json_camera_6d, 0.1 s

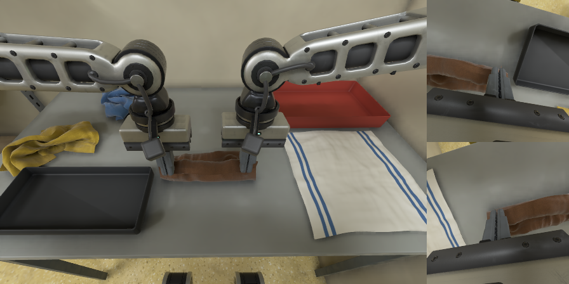R 70 51 391, 0 76 65, -100 0 0, 2. L -97 56 386, 0 75 66, -100 0 0, 2. Base. Head 0 49. Camera 418, 0 -66 -75
{"right": {"position": [0.070, 0.051, 0.391], "rotation": [0.003, 0.653, -0.758, -1.000, 0.000, -0.003], "gripper": 0.002}, "left": {"position": [-0.097, 0.056, 0.386], "rotation": [0.003, 0.658, -0.753, -1.000, 0.002, -0.002], "gripper": 0.002}, "base": [0.000, 0.000, 0.000], "head": [-0.001, 0.850]}

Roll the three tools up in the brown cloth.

{"right": {"position": [0.070, 0.031, 0.404], "rotation": [0.003, 0.606, -0.795, -1.000, 0.001, -0.003], "gripper": 0.000}, "left": {"position": [-0.097, 0.035, 0.399], "rotation": [0.003, 0.607, -0.795, -1.000, 0.002, -0.002], "gripper": 0.000}, "base": [0.000, 0.000, 0.000], "head": [-0.001, 0.853]}
